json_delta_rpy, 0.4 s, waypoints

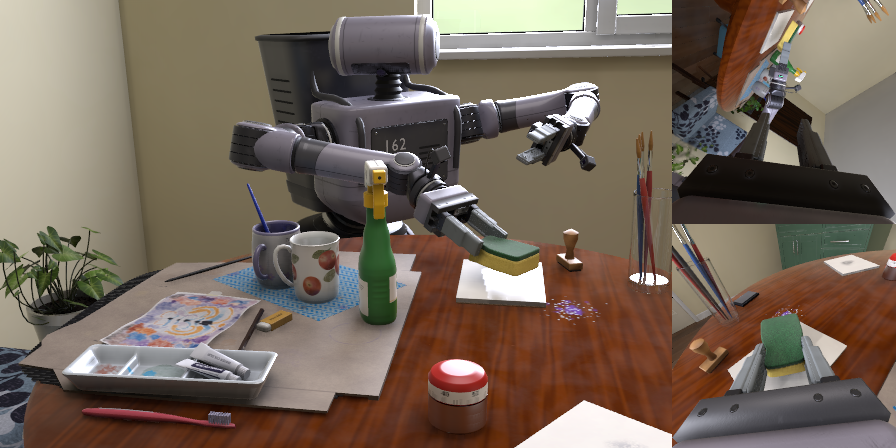R 671 -254 66, 91 10 -39, 11 -99 0, 49. L 455 64 148, 31 -95 -3, 43 11 90, 40. Camera 1504 -1045 425, -82 50 -28, 53 85 -3

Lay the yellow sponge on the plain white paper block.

{"right": {"position": {"x": -2.5, "y": 1.9, "z": -22.1}, "grip": 0.51}, "left": {"position": {"x": 0.1, "y": 0.0, "z": 0.0}}}
